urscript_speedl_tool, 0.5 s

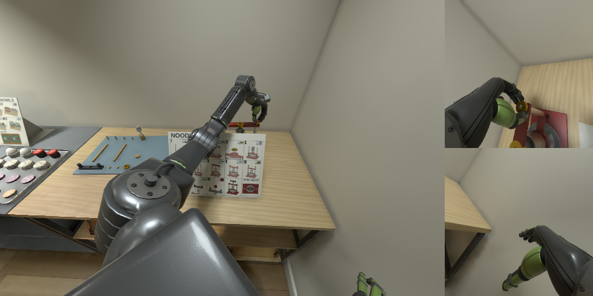R 354 574 27, 46 81 36, 64 -58 50, 96, tips 15 -12 123, 21 106 124, 4 106 125, -13 107 122, -28 104 102. L 180 409 653, -1 100 -1, -79 -2 -61, 22, tips 17 -28 124, 23 -65 125, 6 -66 125, -10 -40 64, -21 -39 58. Base. Head 51 43. Camera 646, 0 68 74, 100 0 0

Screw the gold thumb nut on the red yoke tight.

speedl(in_tool([0.001, 0.000, 0.001, 0.00, 0.00, 0.00]), a=5) # right
rq_move(0) # right
set_thumb([0.000, 0.000, 0.000]) # right
set_index([0.000, 0.000, 0.000]) # right
set_middle([0.000, 0.000, 0.000]) # right
set_ring([0.000, 0.000, 0.000]) # right
set_little([0.000, 0.000, 0.000]) # right
speedl(in_tool([0.002, 0.000, 0.001, 0.00, 0.00, -1.25]), a=5) # left
rq_move(192) # left
set_thumb([0.000, -0.002, 0.001]) # left
set_index([0.000, -0.001, 0.003]) # left
set_middle([0.000, -0.002, 0.002]) # left
set_ring([0.000, 0.000, 0.000]) # left
set_little([-0.001, -0.001, 0.002]) # left
set_base([0.000, 0.000, 0.000])
set_head([0.00, 0.00])
